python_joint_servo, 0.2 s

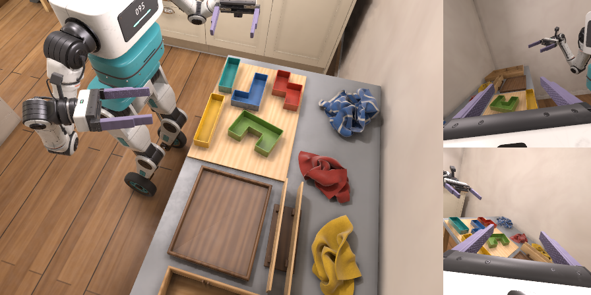R joints -6 30 64 141 -75 82 -36, 356 -305 335, 80 59 -11, 60 -74 31, 128. L joints 12 31 13 121 -72 78 -45, 411 134 273, 25 -96 -10, -97 -24 -7, 128. Torso joints 377. Base. Camera 740 -675 935, -21 47 -85, 91 42 0
right.servo_j([-0.108, 0.524, 1.113, 2.469, -1.303, 1.429, -0.622])
right.gripper.move(0.128)
left.servo_j([0.218, 0.537, 0.222, 2.118, -1.257, 1.369, -0.792])
left.gripper.move(0.128)
torso.move(0.377)
base.move(0.000, 0.000, 0.000)

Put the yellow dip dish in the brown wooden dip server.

pass
